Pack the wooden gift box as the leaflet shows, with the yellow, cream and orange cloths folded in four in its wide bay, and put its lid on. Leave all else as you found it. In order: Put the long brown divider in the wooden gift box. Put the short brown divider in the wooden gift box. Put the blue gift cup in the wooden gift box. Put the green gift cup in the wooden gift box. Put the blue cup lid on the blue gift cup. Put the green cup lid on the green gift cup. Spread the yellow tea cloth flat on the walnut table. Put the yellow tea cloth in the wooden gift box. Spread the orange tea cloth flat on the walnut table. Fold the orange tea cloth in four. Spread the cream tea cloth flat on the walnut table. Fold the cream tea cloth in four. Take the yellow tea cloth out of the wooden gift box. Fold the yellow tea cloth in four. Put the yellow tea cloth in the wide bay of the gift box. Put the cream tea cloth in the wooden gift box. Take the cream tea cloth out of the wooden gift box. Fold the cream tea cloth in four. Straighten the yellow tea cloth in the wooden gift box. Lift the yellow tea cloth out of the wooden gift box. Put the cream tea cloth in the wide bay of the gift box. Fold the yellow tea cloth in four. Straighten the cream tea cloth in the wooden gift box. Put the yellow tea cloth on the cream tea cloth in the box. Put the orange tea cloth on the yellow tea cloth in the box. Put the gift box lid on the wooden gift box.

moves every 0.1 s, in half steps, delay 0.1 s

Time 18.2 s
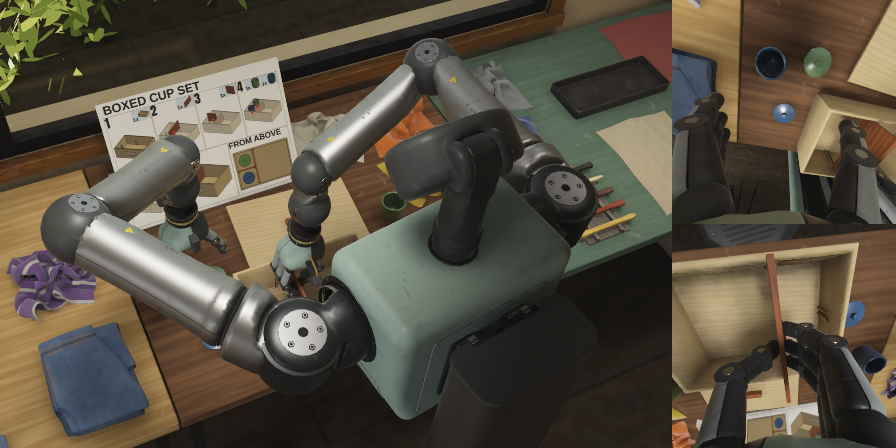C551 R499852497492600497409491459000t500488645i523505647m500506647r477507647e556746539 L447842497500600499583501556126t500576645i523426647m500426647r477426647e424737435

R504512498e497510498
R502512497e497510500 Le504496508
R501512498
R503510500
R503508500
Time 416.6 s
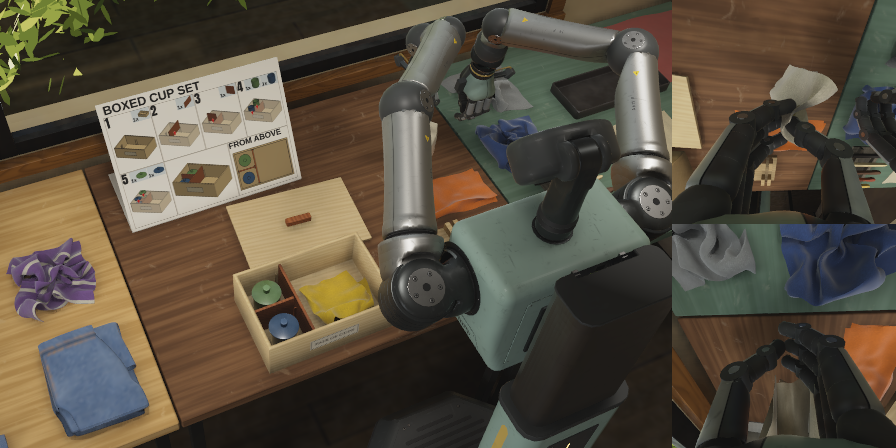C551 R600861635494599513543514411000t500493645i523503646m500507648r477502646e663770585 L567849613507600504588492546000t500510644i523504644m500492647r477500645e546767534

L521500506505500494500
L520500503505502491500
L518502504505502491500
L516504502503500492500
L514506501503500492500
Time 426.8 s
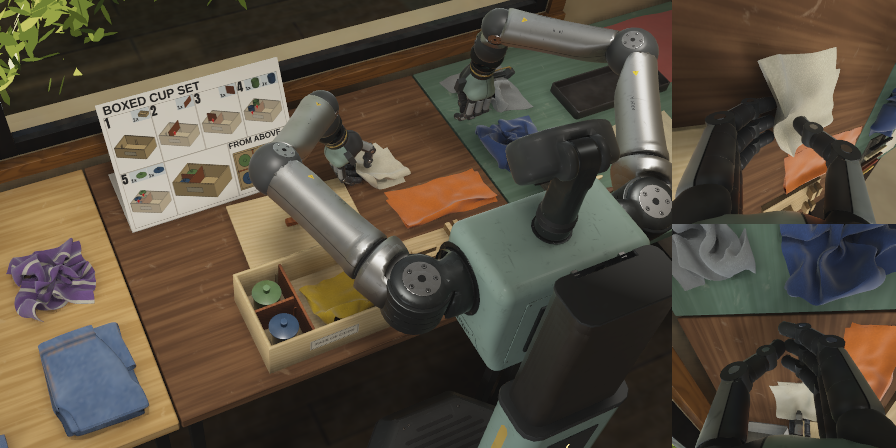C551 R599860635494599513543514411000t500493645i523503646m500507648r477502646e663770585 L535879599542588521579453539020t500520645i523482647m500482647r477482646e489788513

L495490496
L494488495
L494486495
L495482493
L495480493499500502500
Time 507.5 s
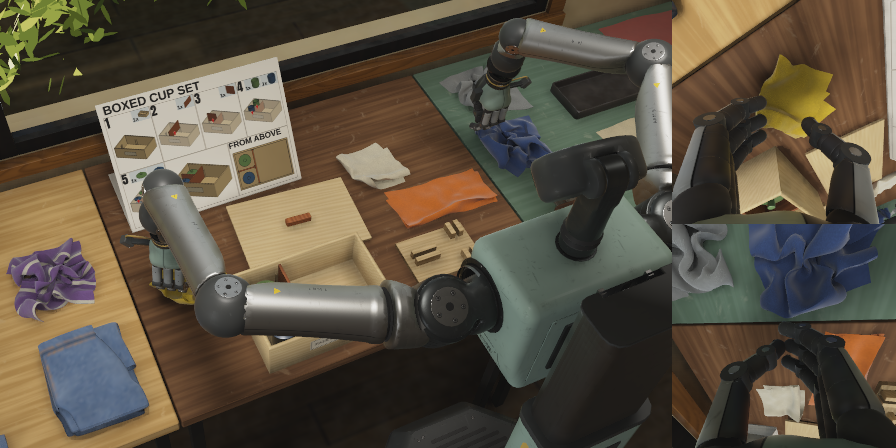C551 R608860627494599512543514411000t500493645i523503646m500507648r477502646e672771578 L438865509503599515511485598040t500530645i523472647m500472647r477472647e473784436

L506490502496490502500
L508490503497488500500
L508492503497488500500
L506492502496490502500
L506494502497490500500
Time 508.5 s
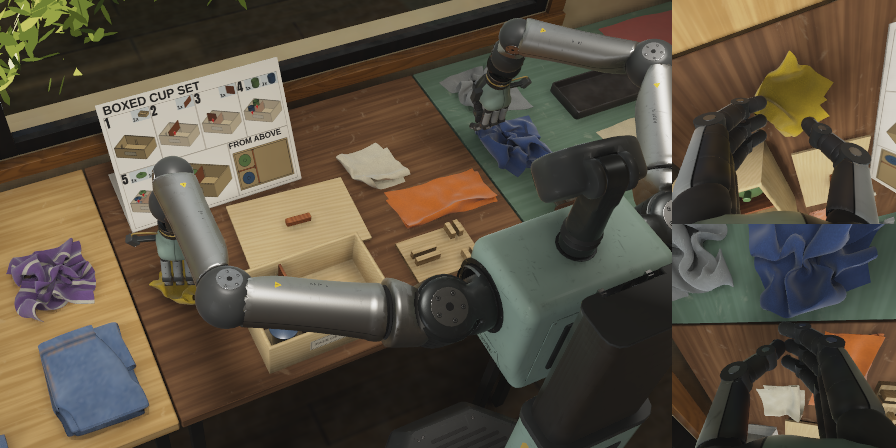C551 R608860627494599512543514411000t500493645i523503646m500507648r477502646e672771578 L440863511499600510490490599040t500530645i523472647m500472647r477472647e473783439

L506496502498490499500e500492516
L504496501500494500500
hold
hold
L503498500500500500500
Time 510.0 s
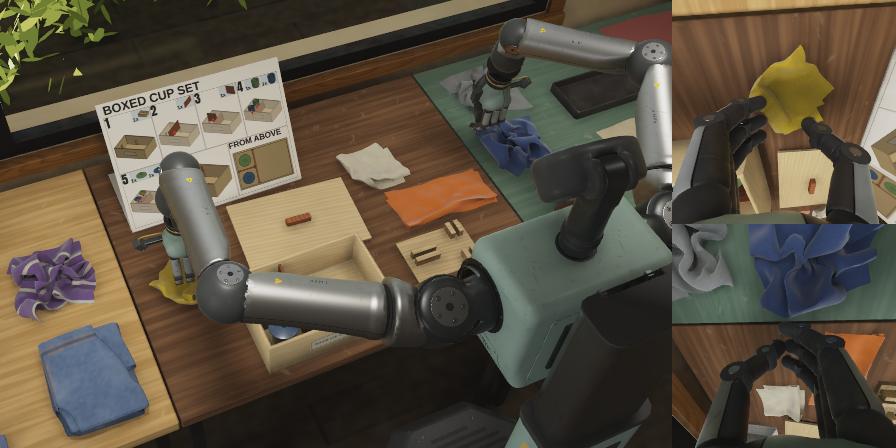C551 R608860627494599512543514411000t500493645i523503646m500507648r477502646e672771578 L442863512499600507469493595040t500530645i523472647m500472647r477472647e473782441

L508498503498488499500
L509498502500488500500
L507496501500488500500
L507496501498488499500e502488514
L506498502498488499500
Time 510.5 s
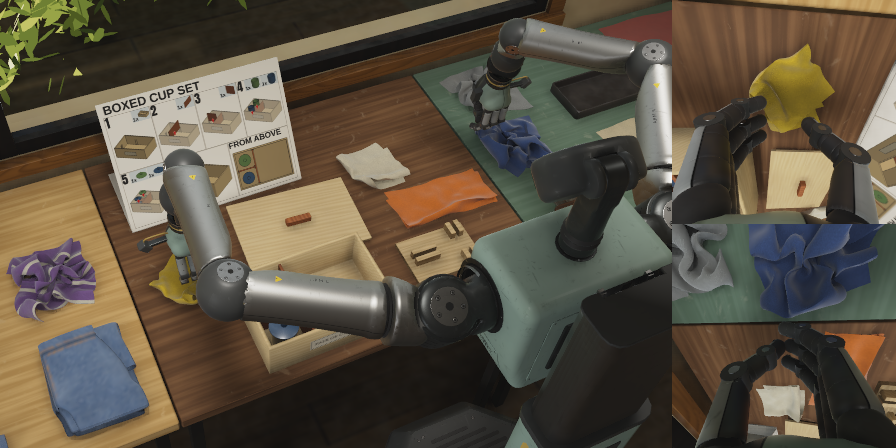C551 R608860627494599512543514411000t500493645i523503646m500507648r477502646e672771578 L444863513499600506457494590040t500530645i523472647m500472647r477472647e473781443

L508496503500488500500
L509498502500488500500e501494508
L507498501498490499500e502490514
L506496502498490499500
L506496502500488500500
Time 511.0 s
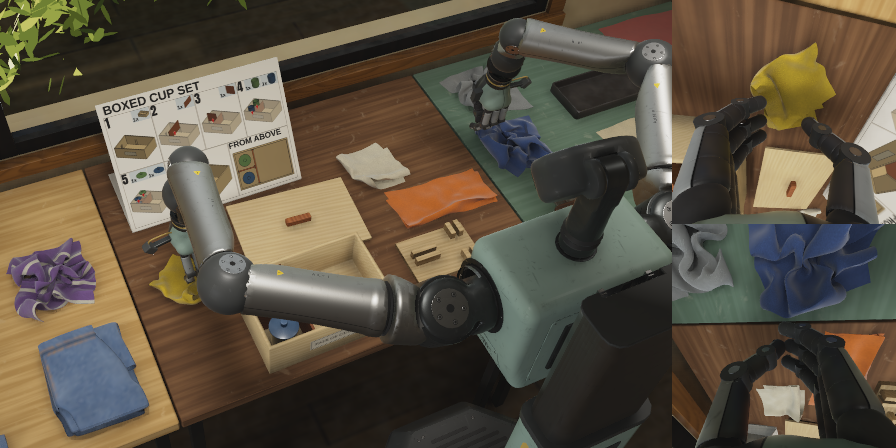C551 R608860627494599512543514411000t500493645i523503646m500507648r477502646e672771578 L445863514499600504448496585040t500530645i523472647m500472647r477472647e474779444

L506498502500488500500
L506498502498488499500
L508496503498488499500
L509496502499488502500
L507498501499488502500
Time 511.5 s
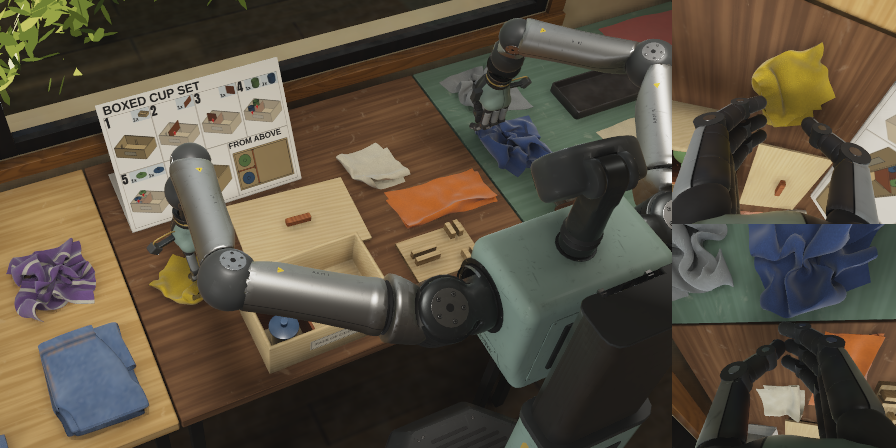C551 R608861627494599512543514411000t500493645i523503646m500507648r477502646e672771578 L446863515499600503438496578040t500530645i523472647m500472647r477472647e474779445

L507498501498488499500
L507498501498488499500
L507498501498488499500
L508498503500490500500
L508496503500488500500
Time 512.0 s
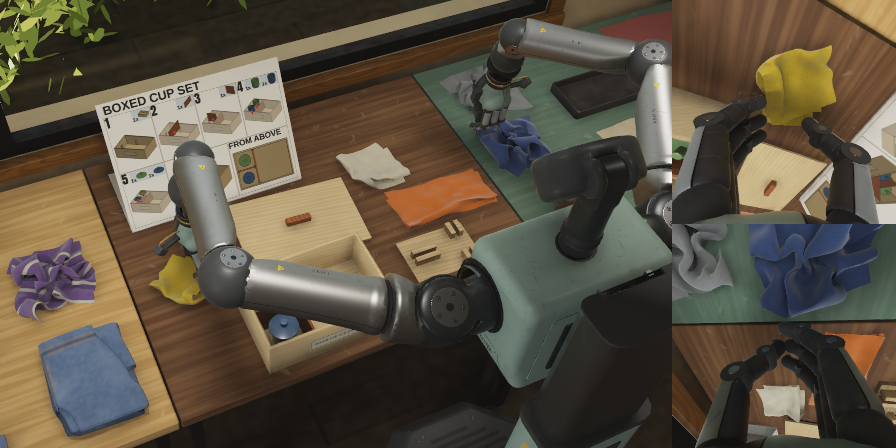C551 R608860627494599512543514411000t500493645i523503646m500507648r477502646e672771578 L448863516499600502430498571040t500530645i523472647m500472647r477472647e474779446

L506496502498488499500
L506498502498488499500e503490512
L508498503500488500500
L509496502500488500500
L507498501498490499500e503490512
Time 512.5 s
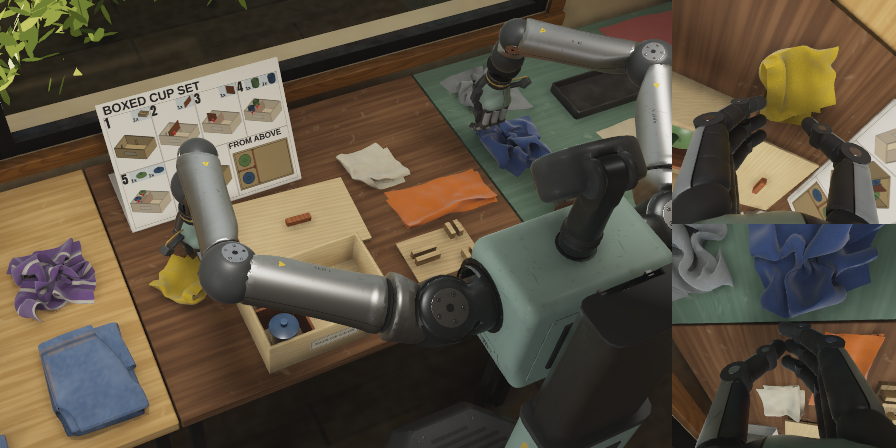C551 R608860627494599512543514411000t500493645i523503646m500507648r477502646e672771578 L449863516499600501422499562040t500530645i523472647m500472647r477472647e474778448

L504498501498492499500
L504496501500492500500
L506498499500494500500
L504498498500496500500
L503498500500496500500
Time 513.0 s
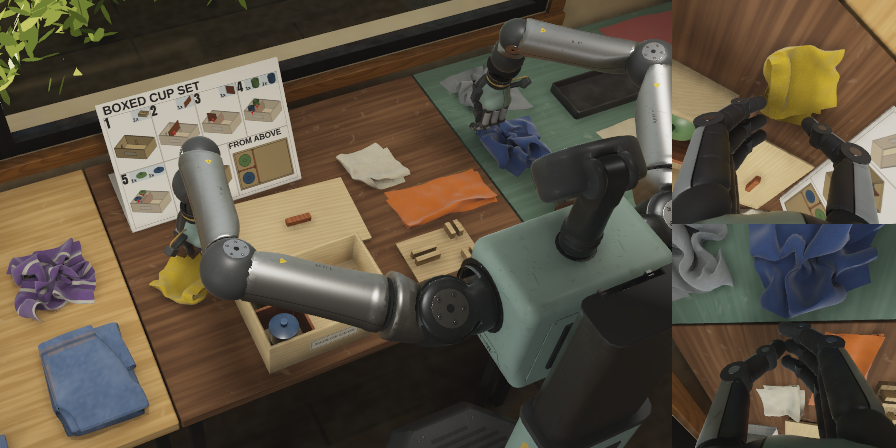C551 R608860627494599512543514411000t500493645i523503646m500507648r477502646e672771578 L449863517500600501418500557040t500530645i523472647m500472647r477472647e474777449

hold
hold
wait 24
L503500500
L504504501
L507510501498500499500
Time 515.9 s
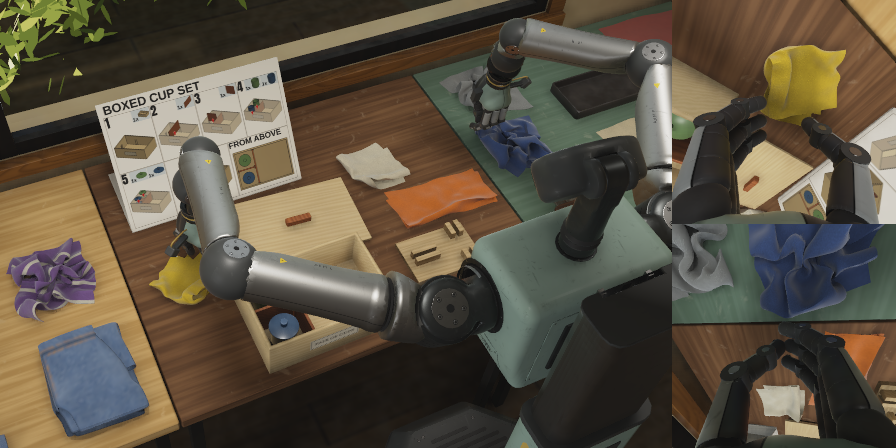C551 R608860627494599512543514411000t500493645i523503646m500507648r477502646e672771578 L450863517500600500417500556040t500530645i523472647m500472647r477472647e474777449

L507514501
L506516502
L508520503498500499500
L509522502
L509522502
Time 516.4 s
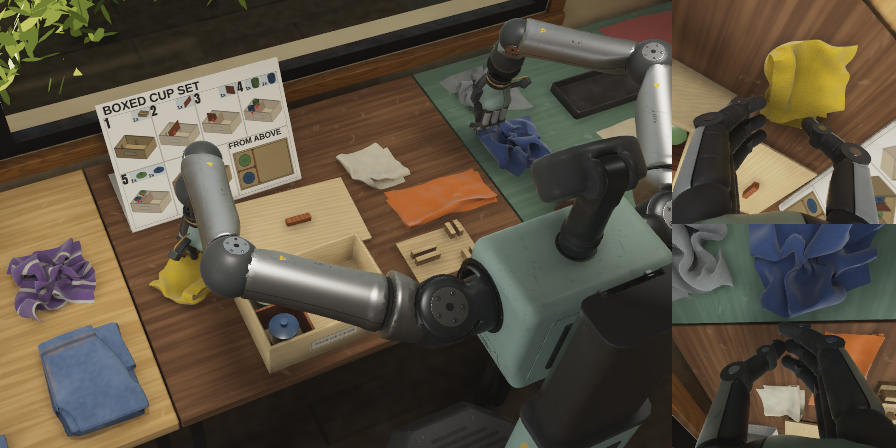C551 R608860627494599512543514411000t500493645i523503646m500507648r477502646e672771578 L451869518501600499417502556040t500530645i523472647m500472647r477472647e474779451

L509522502498500499500
L508522503
L508522503
L506520502501500498500
L503518500
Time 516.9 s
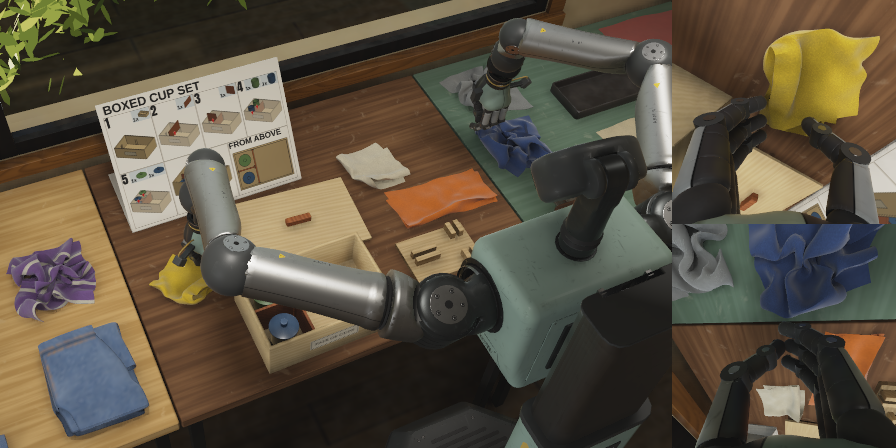C551 R608861627494599512543514411000t500493645i523503646m500507648r477502646e672771578 L453876519503600498417503556040t500530645i523472647m500472647r477472647e474782453

L503518500
L503514500
L503510500
L501508498
L501504498
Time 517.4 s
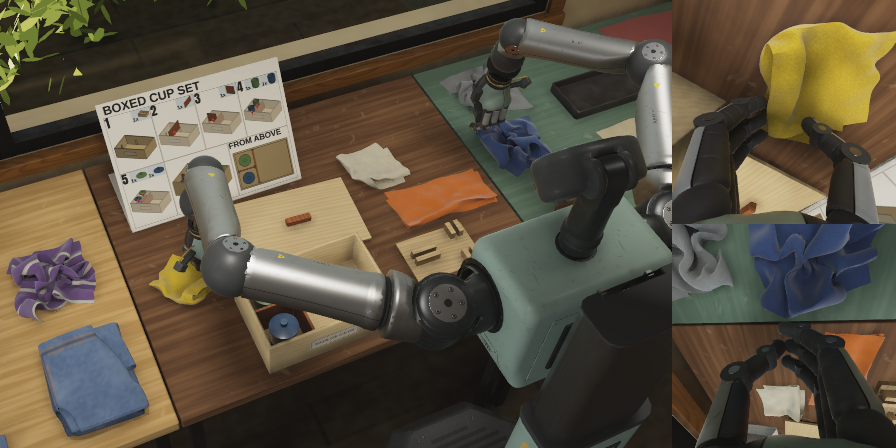C551 R608860627494599512543514411000t500493645i523503646m500507648r477502646e672771578 L453880519503600498417503556040t500530645i523472647m500472647r477472647e474783454

hold
hold
hold
L503498500
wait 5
Lt500497500i500504500m500503500r500504500
Lt500495500i500506500m500505500r500506500
hold
Lt500495500i500506500m500505500r500506500
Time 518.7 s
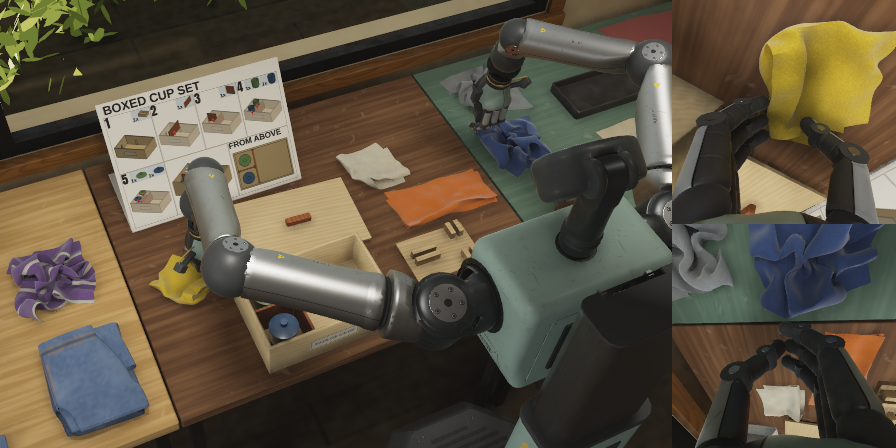C551 R608860627494599512543514411000t500493645i523503646m500507648r477502646e672771578 L453880519503600498417503556033t500526645i523476647m500476647r477477647e474783454

Lt500495500i500506500m500505500r500506500
Lt500495500i500506500m500505500r500506500
Lt500495500i500506500m500505500r500506500
Lt500495500i500506499m500505500r500506499
Lt500495500i500506499m500505500r500506499
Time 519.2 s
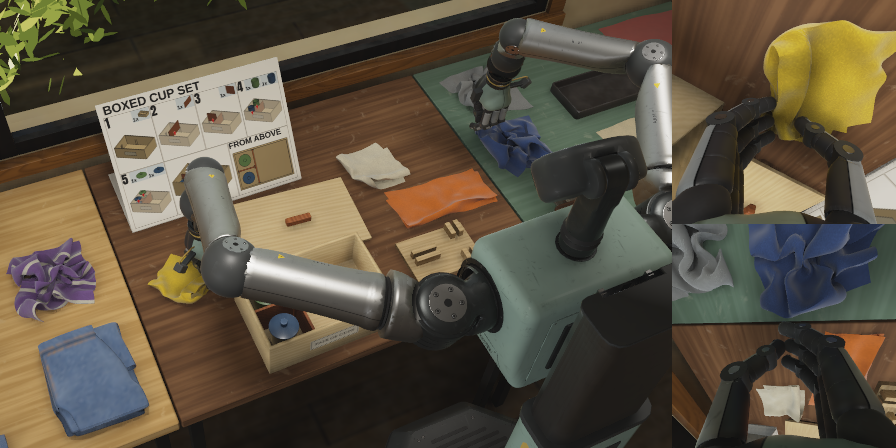C551 R608860627494599512543514411000t500493645i523503646m500507648r477502646e672771578 L453880519503600498417503556021t500521645i523483647m500482647r477484647e474783454

Lt500495500i500506500m500505500r500506500
Lt500495500i500505500m500505500
Lt500495500i500505500m500505500r500505500
Lt500495500i500506500m500505500r500505500
Lt500495500i500505500m500505500r500506500
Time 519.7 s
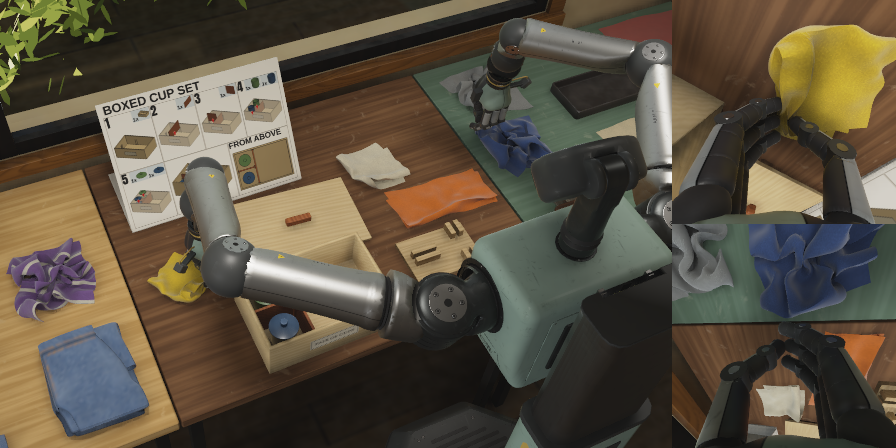C551 R608860627494599512543514411000t500493645i523503646m500507648r477502646e672771578 L453880519503600498417503556007t500514645i523491647m500489647r477492647e474783454

Lt500495500i500505500m500505500r500505500
Lt500495500i500506500m500506500r500506500
Lt500495500i500506500m500506500r500505500
Lt500494500m500507500
Lt500497499i500502499m500504498r500502499
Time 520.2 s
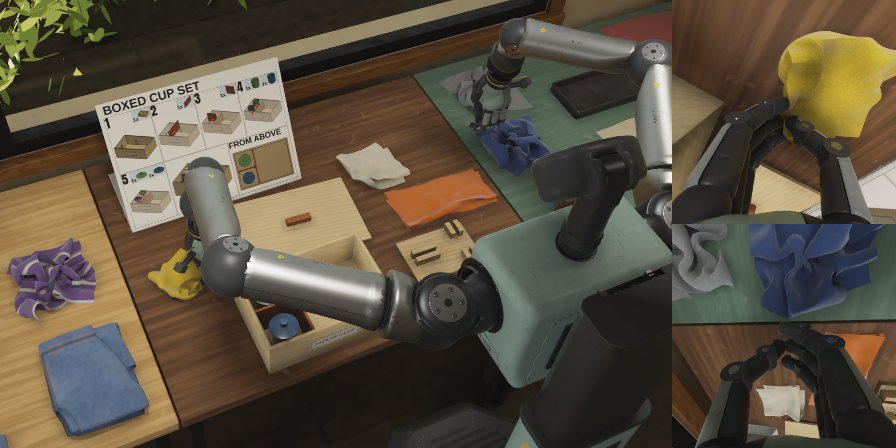C551 R608860627494599512543514411000t500493645i523503646m500507648r477502646e672771578 L453880519503600498417503556000t500511646i523498647m500492649r477498647e474783454

Lt500493497i500504498m500506497r500504498
Lt500489495i500505498m500509496r500505498
Lt500488495i500506498m500510496r500506498
Lt500488495r500505498
hold
hold
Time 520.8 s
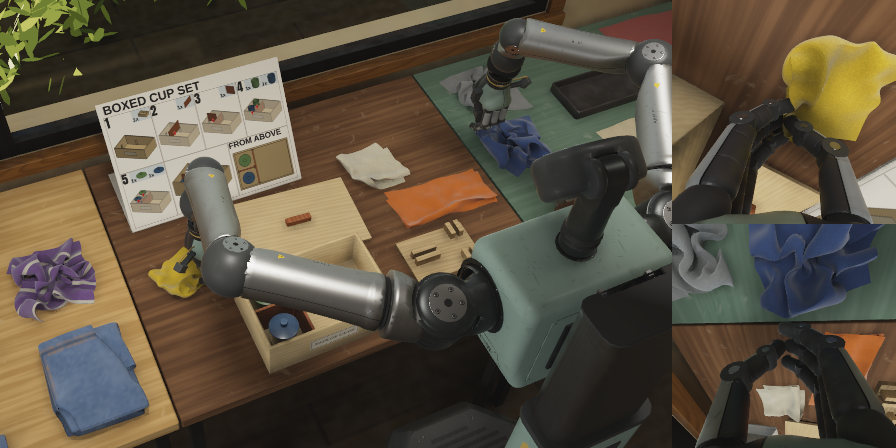C551 R608860627494599512543514411000t500493645i523503646m500507648r477502646e672771578 L453880519503600498417503556000t500509646i523503645m500492648r477502646e474783454

Li500501499
hold
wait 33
L502496497
L502492497
L501486498
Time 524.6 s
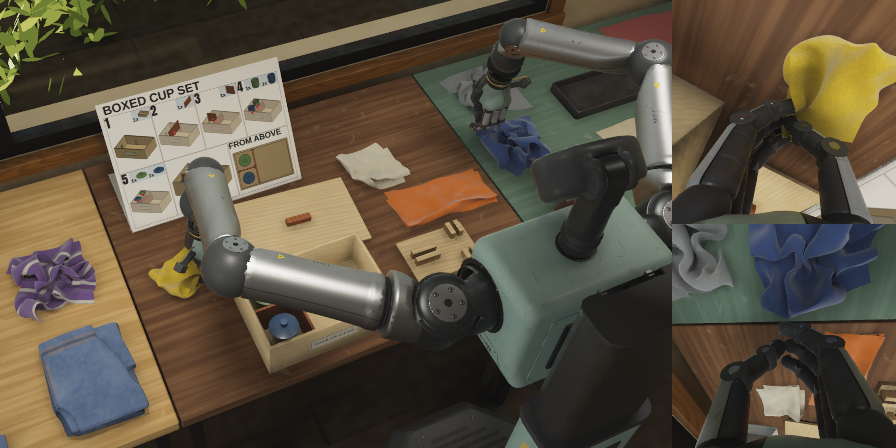C551 R608860627494599512543514411000t500493645i523503646m500507648r477502646e672771578 L453880519503600498417503556000t500508646i523504645m500492649r477503645e474783454

L500482497
L500480497
L501478496
L499476494
L498476493
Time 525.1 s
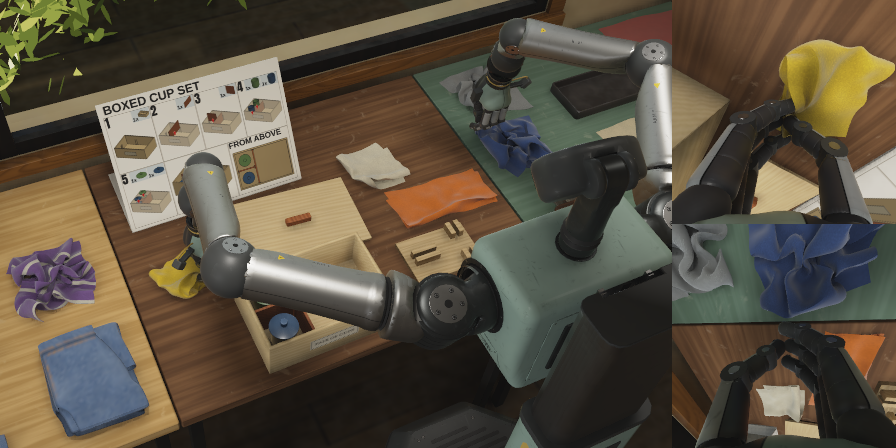C551 R608860627494599512543514411000t500493645i523503646m500507648r477502646e672771578 L452875518503600499417503556000t500508646i523504644m500492649r477503645e474782452

L498476493
L498478493
L496478492
L496478492
L496478492
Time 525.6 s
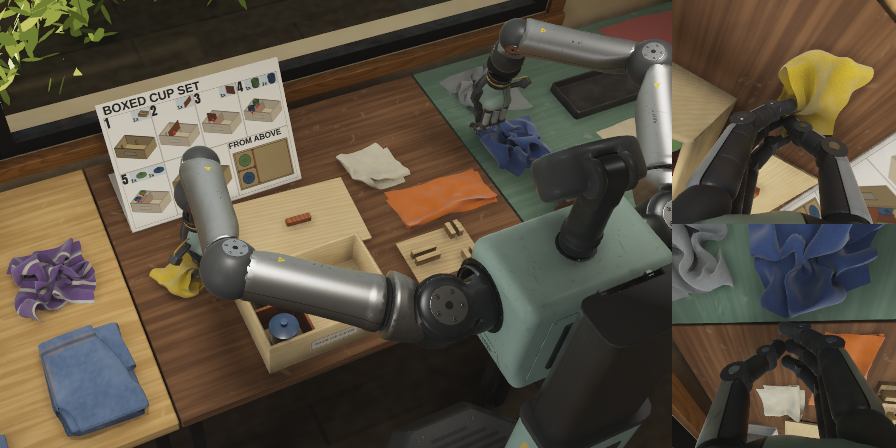C551 R608860627494599512543514411000t500493645i523503646m500507648r477502646e672771578 L451870517503600499417503556000t500508646i523504644m500491649r477503645e474780451

L496478489
L496478489
L493480489
L494480488e502488504
L494482488
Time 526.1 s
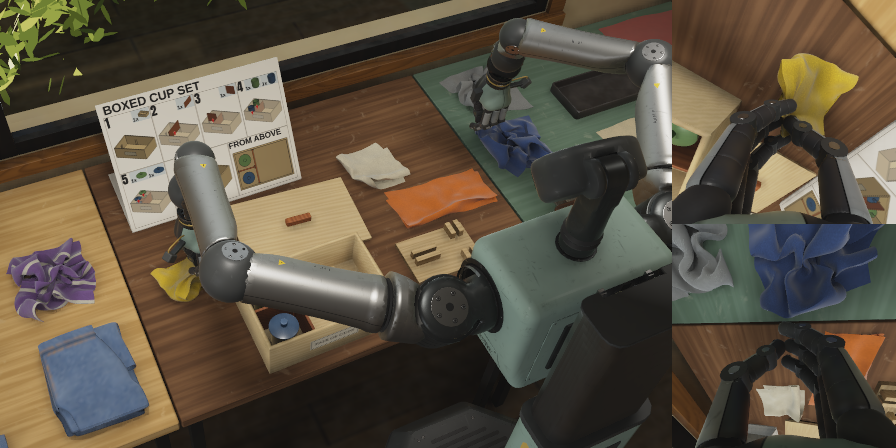C551 R608860627494599512543514411000t500493645i523503646m500507648r477502646e672771578 L449865514503600498417503556000t500508646i523504644m500491649r477504645e474778448

L493482487
L492484484
L492484484e503488500
L491484485e504484498
L494484488e502488504
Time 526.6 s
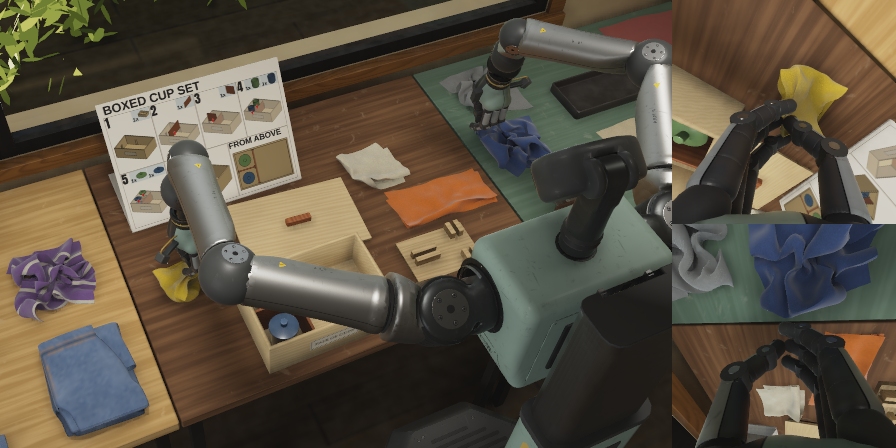C551 R608861627494599512543514411000t500493645i523503646m500507648r477502646e672771578 L446861510503600499417503556000t500508646i523504644m500491649r477504645e475776446

L496488486e502492501
L496490489e502494501
L496490492e502494504
L498492493e501496506
L499494494e501494508
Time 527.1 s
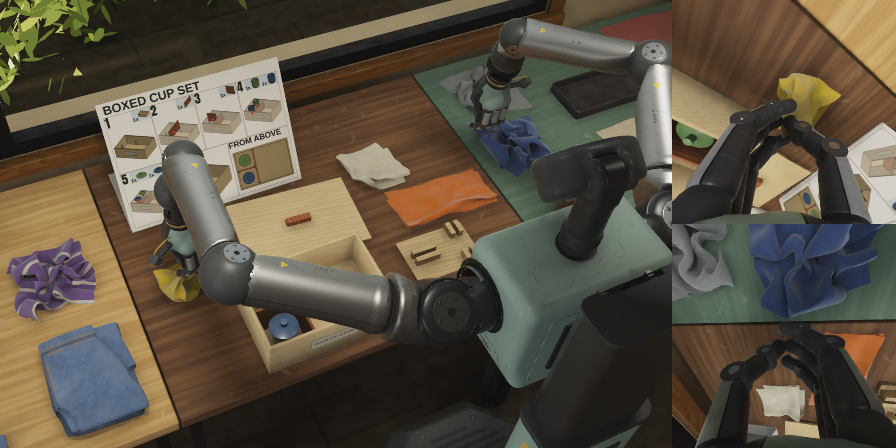C551 R608860627494599512543514411000t500493645i523503646m500507648r477502646e672771578 L444858508503600499417503556000t500508646i523504644m500491649r477504645e475774444

hold
hold
hold
Rm500496499
hold
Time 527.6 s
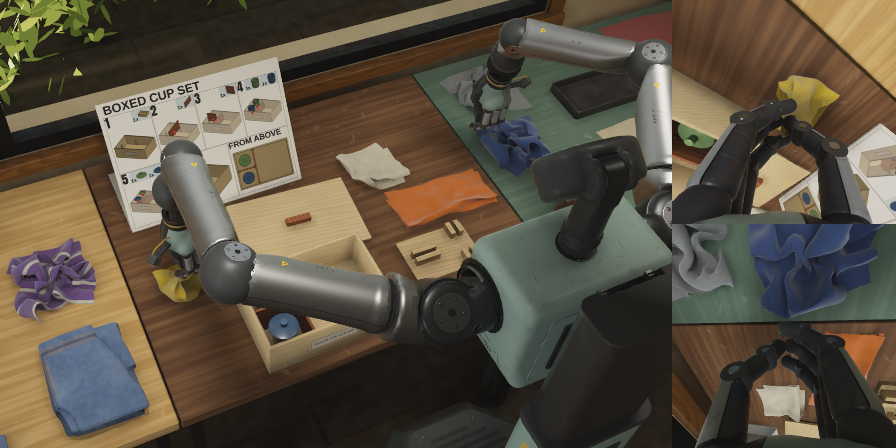C551 R608860627494599512543514411000t500493645i523503646m500507648r477502646e672771578 L444858507503600498417504556000t500508646i523504644m500491649r477504645e475773444

hold
Rm500496498
hold
hold
hold
hold
Ri500499500
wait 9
Rm500497499
L502496497
L501494496
L497492495
L493490492501500498500
L491486488
L487484484503500500500e502490497
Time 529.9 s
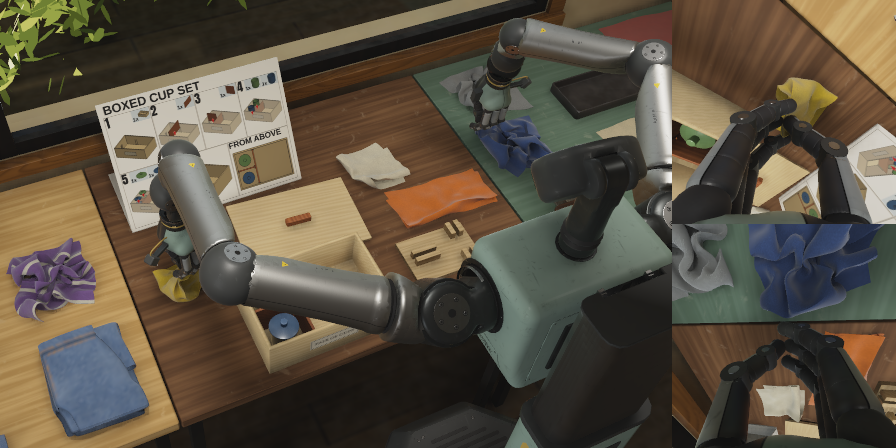C551 R608860627494599512543514411000t500493645i523502646m500507648r477502646e672771578 L442856506504600499417504556000t500508646i523504644m500491649r477504645e475773443

L485484483504500498500e504488495
L485484483504500498500e502490497
L485484483504500498500e501492498
L485484483e503492500
L487486484503500500500e502494501
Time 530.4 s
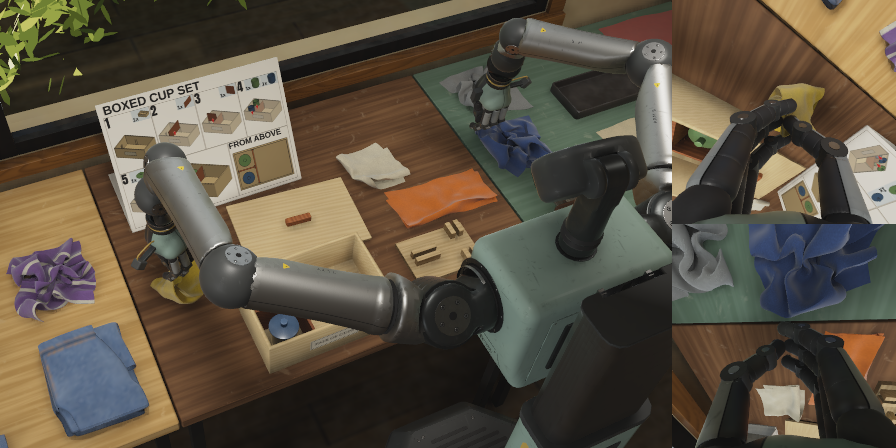C551 R608860627494599512543514411000t500493645i523502646m500507648r477502646e672771578 L437853502506600503417503556000t500508646i523504644m500491649r477504645e476771441

L485488483503500500500e502494501
L484490482502500497500
L484492482
L484494482503500500500
L484494482503500500500
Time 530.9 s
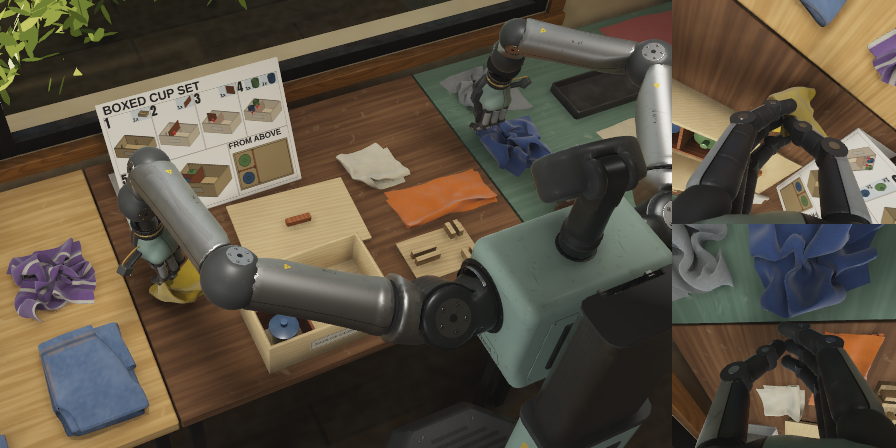C551 R608860627494599512543514411000t500493645i523502646m500507648r477502646e672771578 L432850498508600505417504556000t500508646i523504644m500491649r477504645e476771439

L482496481503500500500
L481498482503500500500
L481500482503500500500
L481500485503500500500
L486500486
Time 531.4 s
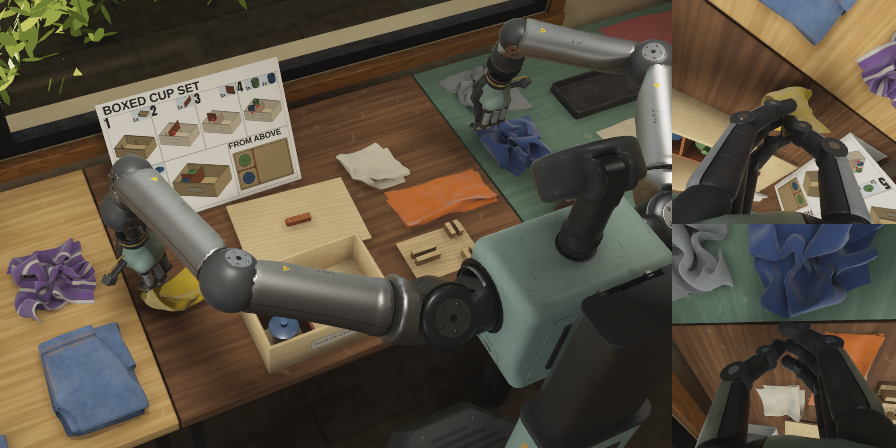C551 R608860627494599512543514411000t500493645i523502646m500507648r477502646e672771578 L427850493509599508417503556000t500508646i523504644m500491649r477504645e476771440

L493498492501500498500
hold
hold
hold
hold
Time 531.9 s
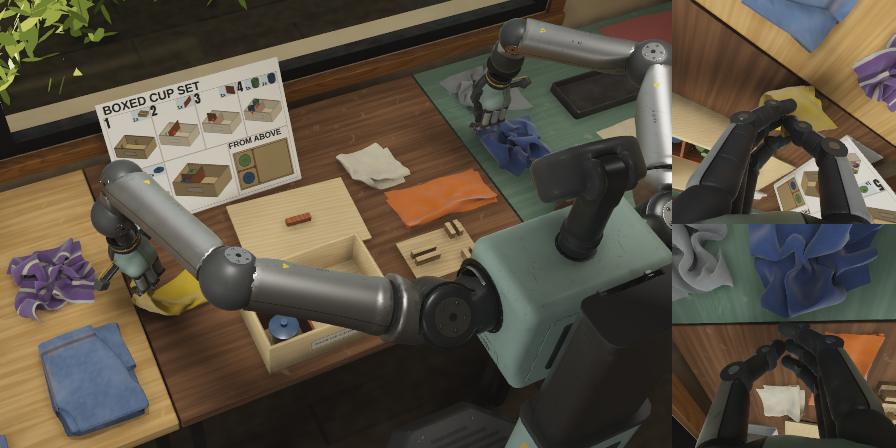C551 R608860627494599512543514411000t500493645i523502646m500507648r477502646e672771578 L425851492510599509417503556000t500508646i523504644m500491649r477504645e476772441

hold
hold
hold
hold
hold
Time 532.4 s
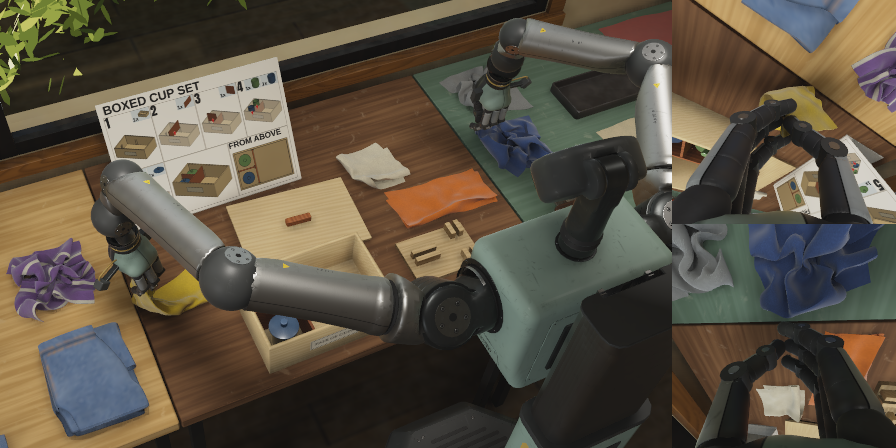C551 R608860627494599512543514411000t500493645i523502646m500507648r477502646e672771578 L425851492510599509417503556000t500508646i523504644m500491649r477504645e476772441

hold
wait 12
L504498498
L506498499
L507496501 B500502500
L507496501
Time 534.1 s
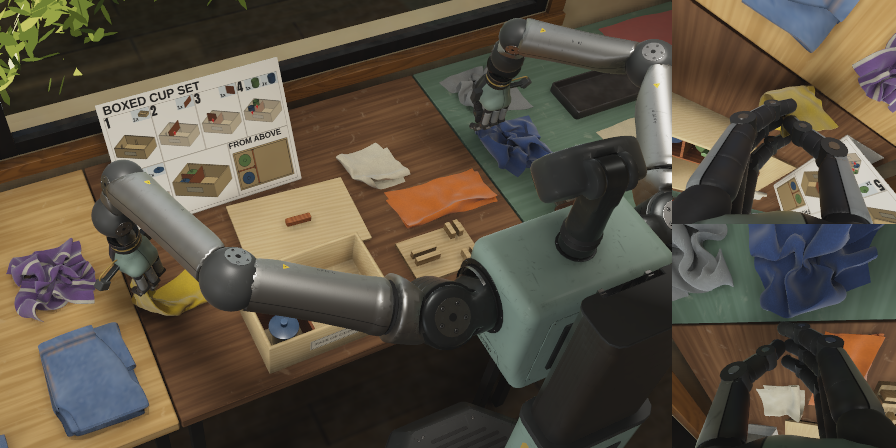C551 R608860627494599512543514411000t500493645i523502646m500507648r477502646e672771578 L425851492510599508417503556000t500508646i523504644m500491649r477504645e476772440

L507498501 B500503500
L509498502 B500504500
L510496503 B500504500
L512498501 B500505500
L515496504 B500506500
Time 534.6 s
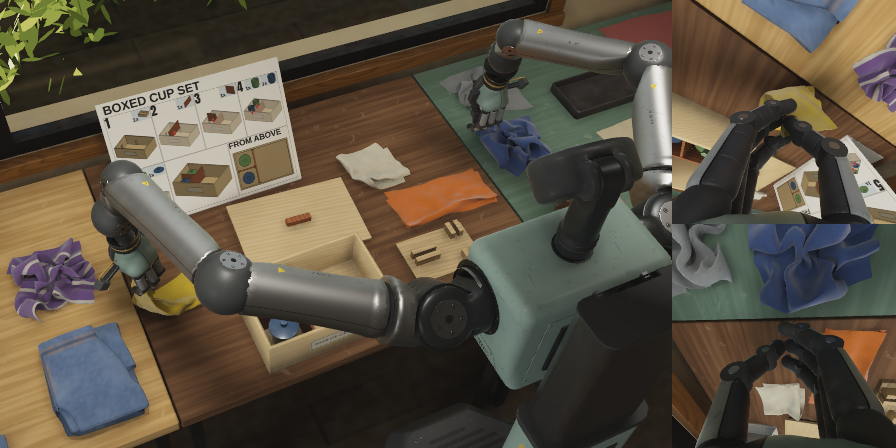C551 R606860626494599512543514411000t500493645i523502646m500507648r477502646e670771577 L425851492510599508417503556000t500508646i523504644m500491649r477504645e473772438

L515496504 B500506500
L515498504 B500506500
L518498506 B500507500
L518498506 B500508500
L518498506e502496497 B500509500
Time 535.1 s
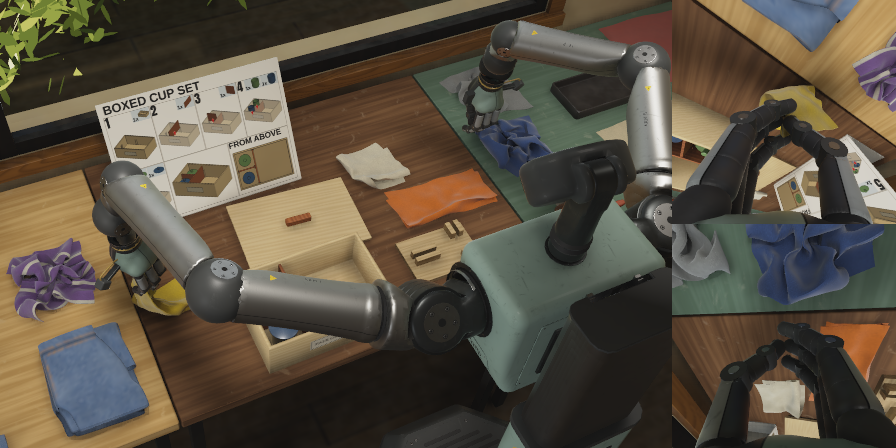C551 R603860624494599512543514411000t500493645i523502646m500507648r477502646e667771575 L425851492509599508417503556000t500508646i523504644m500491649r477504645e471772435

L518496506e503490500 B500509500
L521496506 B500509500
L524496509 B500510500
L522498507 B500511500
L524498509 B500512500
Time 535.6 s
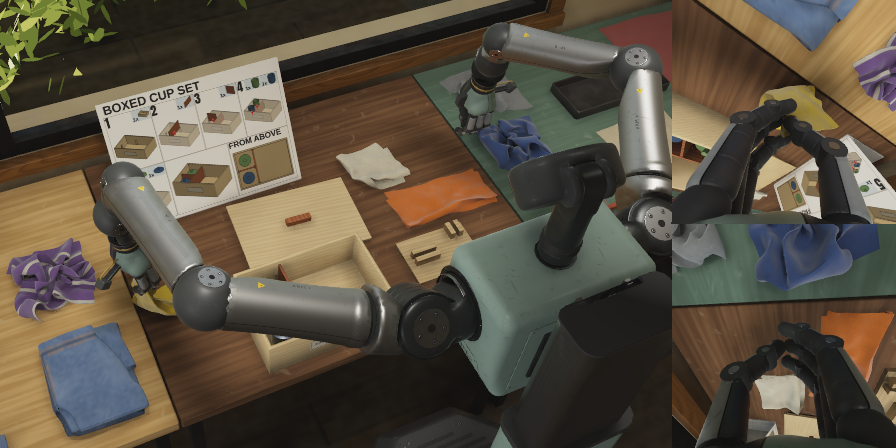C551 R598861622494599512543514411000t500493645i523502646m500507648r477502646e661771573 L425851492509599508417503556000t500508646i523504644m500491649r477504645e465772430

L524498509 B500512500
L525498510 B500512500
L527498511 B500513500
L527496511 B500513500
L527496511 B500513500
